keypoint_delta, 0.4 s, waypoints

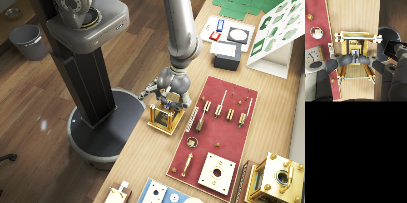R 52 771 508, -14 98 -12, -87 -6 49, 12, tips 0 -21 158, 30 104 171, 0 15 160, -30 106 171. Base. Camera 885, -1 83 56, 100 1 0

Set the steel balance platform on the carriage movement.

R501494501488498504509499492t500505497i500492504m500493497r500491505 B500500500
